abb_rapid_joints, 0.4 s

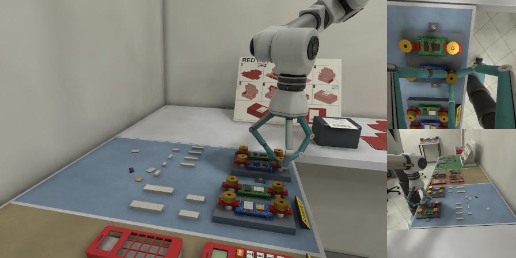R joints 21 80 -58 133 -126 73 84, 226 -298 13, 0 -4 -100, -88 47 -2, 20, tips 0 -16 167, 14 8 167, -14 9 166. Torso joints 493. Base. Camera 308 315 298, 21 -93 -30, -97 -22 2
MoveAbsJ [20.6,79.8,-58.1,132.8,-125.6,73.0,83.8], vmax, fine, tool0;
g_MoveTo 19.8;
Set_thumb [0.0,-16.1,166.5];
Set_index [14.0,8.3,166.9];
Set_middle [-13.9,8.9,165.9];
Set_torso [493.1];
Set_base [0.0,0.0,0.0];

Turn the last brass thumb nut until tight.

MoveAbsJ [16.5,79.0,-53.2,132.5,-125.1,74.6,139.4], vmax, fine, tool0;
g_MoveTo 5.0;
Set_thumb [0.0,-12.0,164.6];
Set_index [8.7,5.5,163.8];
Set_middle [-9.1,4.7,163.1];
